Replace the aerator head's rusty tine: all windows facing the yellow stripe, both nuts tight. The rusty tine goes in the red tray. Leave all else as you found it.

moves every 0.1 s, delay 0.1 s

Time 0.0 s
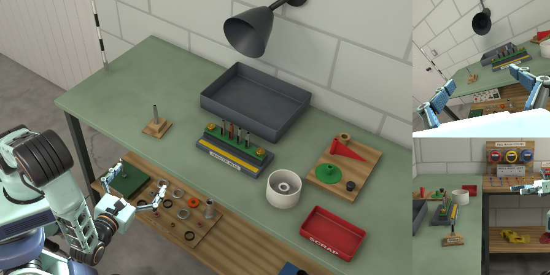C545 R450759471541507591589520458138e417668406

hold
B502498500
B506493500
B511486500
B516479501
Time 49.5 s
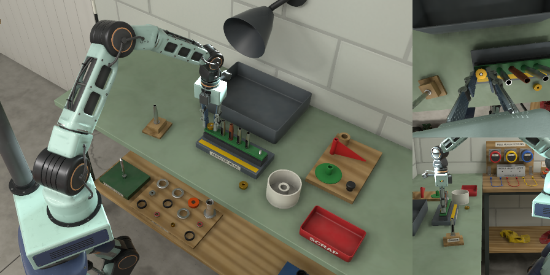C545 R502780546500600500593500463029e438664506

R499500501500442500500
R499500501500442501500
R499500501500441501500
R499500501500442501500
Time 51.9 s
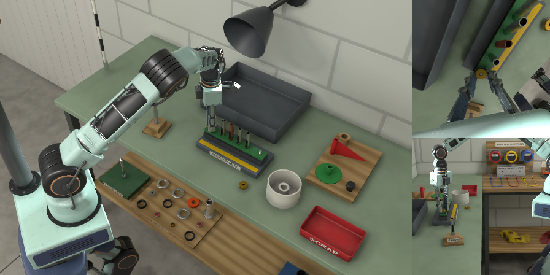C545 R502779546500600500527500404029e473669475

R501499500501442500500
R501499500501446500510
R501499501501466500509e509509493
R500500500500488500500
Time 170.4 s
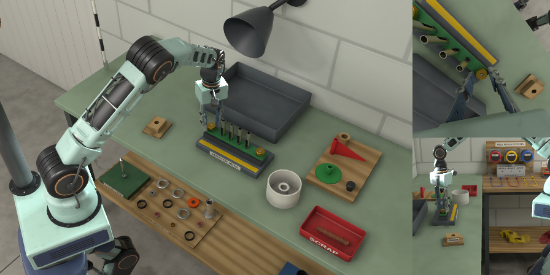C545 R502780546500600500411500454038e465664482

R500500500500441500500
R500501500500441500500
R500501500500441500500
R500500500500442499500
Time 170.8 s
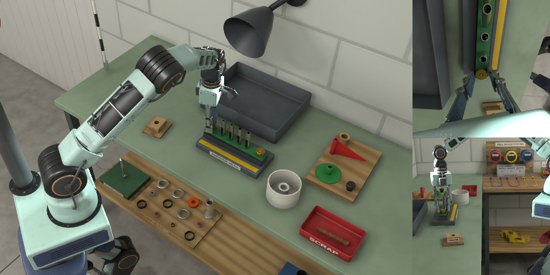C545 R502780546500600500481500402038e471668477

R500500500500442499500
R499500500500442500500e515513488
R500500500500442500500
R500500500500454500484
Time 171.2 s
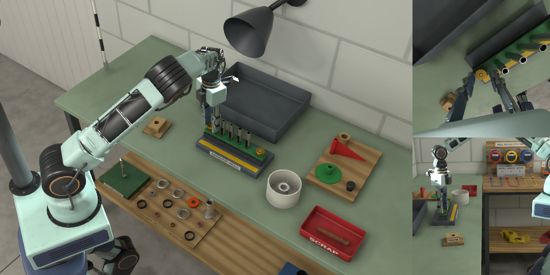C545 R502780546500600499564499423038e476672472

R500500500500478500500
hold
hold
hold
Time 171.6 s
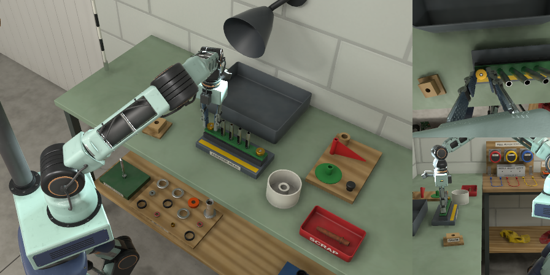C545 R502780546500600500590500456029e479675470

hold
R500500499500513500500
R501500499500536500500
R501500500500551501500
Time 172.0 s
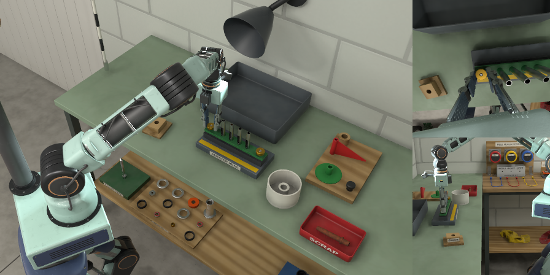C545 R502780546500600500586500449029e479674470

R501500500500556501500
R501500500500557500500
R500500500500557499500
R500500500500556500500
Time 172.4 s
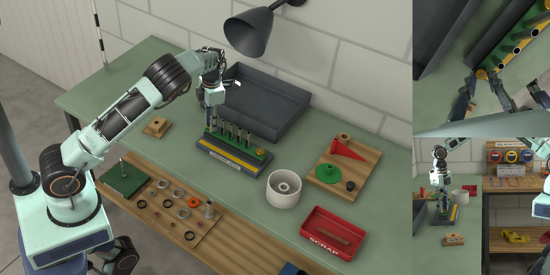C545 R502780546499600500523500403029e474670474

R501500500500557500500
R501500500500556500500
R501500500499556500500
R501500500499556500500
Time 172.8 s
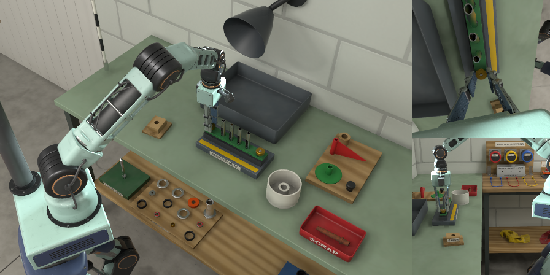C545 R502780546500600501442500419029e468666479

R501500500500557500500
R501500500500556500500
R501500500500555500500
R501500500500556500500
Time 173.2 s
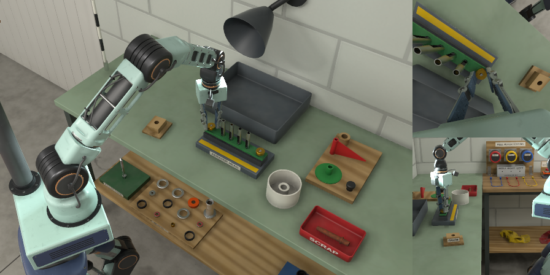C545 R502780546500600501400500490029e462663484

R501500500500557500500
R501500500500555501500
R501500500500556501500
R501500500500557500500
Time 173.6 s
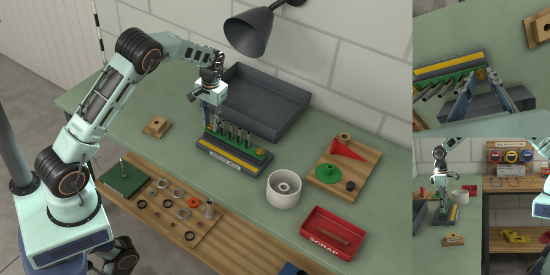C545 R502780546500600500427500568029e457662489

R501500500500557500500
R501500500500556500500
R501500500500556500500e489500510
R501500500500555499500
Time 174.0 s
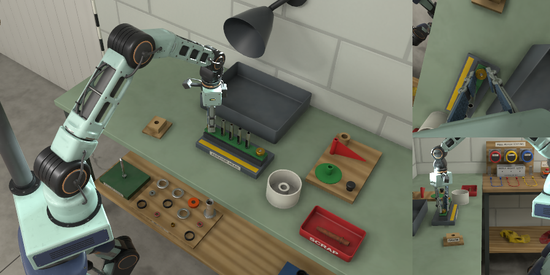C545 R502780546499600500504500600029e451662494

R501500499500556499500
R501500499500557500500
R501500499500557500500
R501499500500544499500
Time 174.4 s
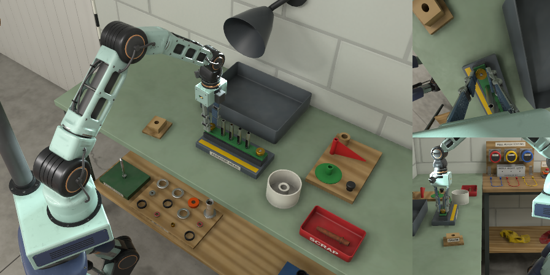C545 R502780546500600500577500564029e446662499

R501499500499520499500
hold
hold
R501499499500507500500
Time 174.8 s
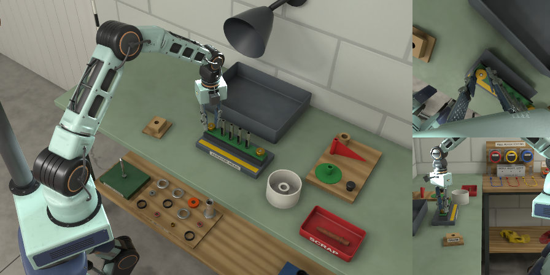C545 R502780546500600500596500528029e443663502

R501499499500515500500
R501499499500518500500
R501499499500518500500
R501499499500518500500
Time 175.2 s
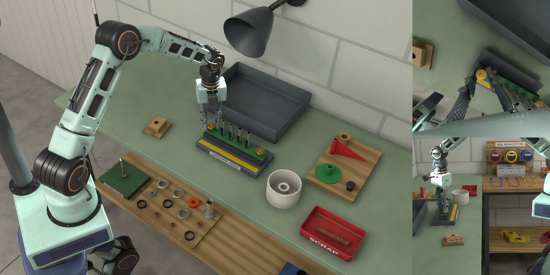C545 R502780546500600500599500510029e442663503

R501499500500518500504
R501499500500514499500
R501500501500508499500
R501500500500506499500
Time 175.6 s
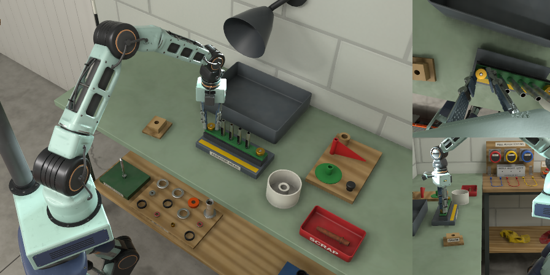C545 R502780546500600500599500485029e441664504

R501500500500506500500
R501500500500506500500
R501500500500507500500
R501500500500511499500
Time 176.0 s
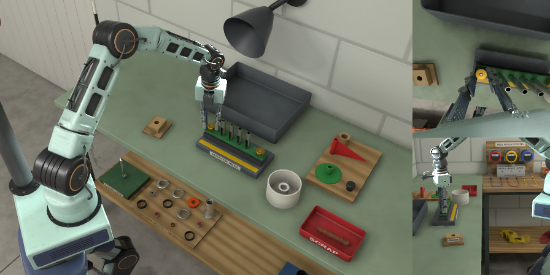C545 R502780546500600500597500476028e440664505

R501500500500515499500
R501500500500513500500
R501500500500510500500
R501500499500507500500
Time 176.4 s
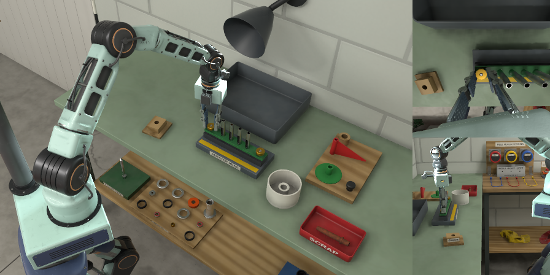C545 R502780546500600500592500460029e439665506

R501500499500506499500
R501500499500507499500
R501500499500507500500
R501500499500506500500
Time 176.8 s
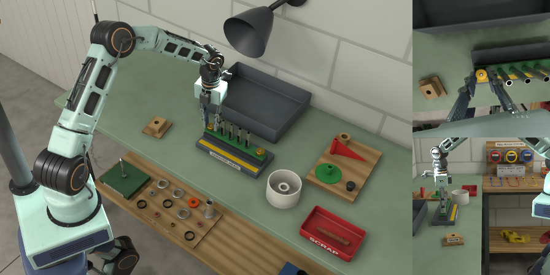C545 R502780546500600500587500450029e438665506

R501500499500506500500
R501500499499506500500
R501500499499506500500
R501500499500506499500
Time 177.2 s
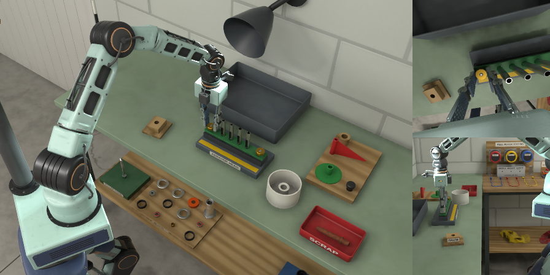C545 R502780546500600500582500443029e438665507

R501500499500507499500
R501500499500512500500
R501500499500516500500
R500500499500518500500
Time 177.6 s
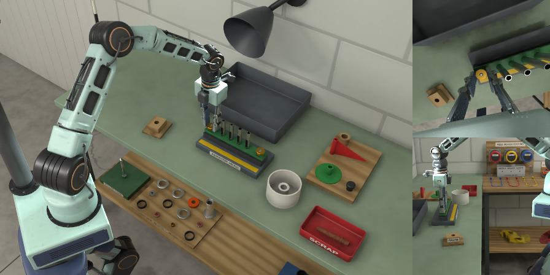C545 R502780546500600500574500433029e437666508

R500501499499518500500e490507510
R500501499499518500500e485511515
R500501499499517500500e480516520
R500501499499511499500
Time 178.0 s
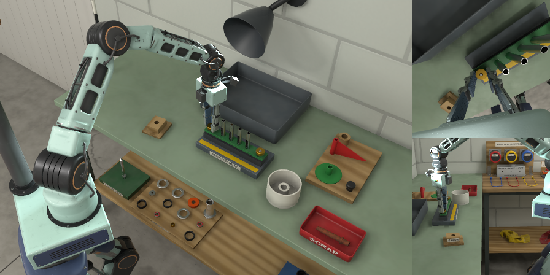C545 R502780546499600500553501415029e433668512

R500501499499504499500e492507507
hold
hold
R500501499500500500510
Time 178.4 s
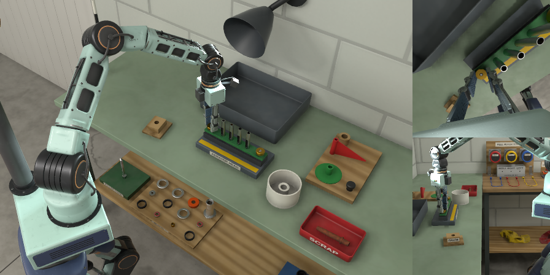C545 R502780546500600500545500411029e429672515

R500501499500500500509
hold
hold
R499500501500496500500
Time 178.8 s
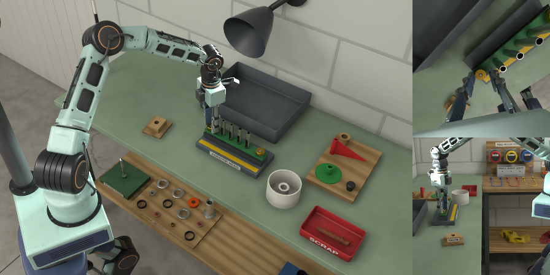C545 R502780545500600500545500410038e429672515

R500500501500478500500
R500500500499458500500
R501499499499448500500
R500500500500446500500
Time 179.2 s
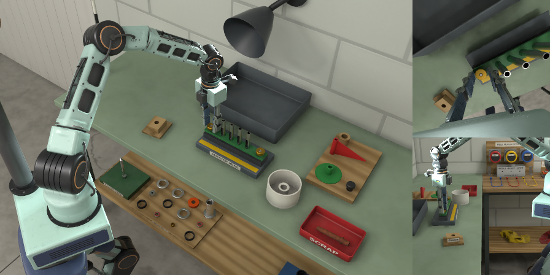C545 R502780546500600500571500430038e431670514

R500500500500447500500
R500500500500446500500
R500500501500446500500
R500500500500447500500
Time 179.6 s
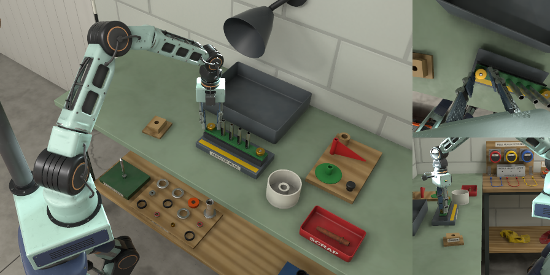C545 R502780546500600500600500505038e436666508

R500500500499446500500
R500500500499446500500
R500500500500447501500
R500499500500451501500
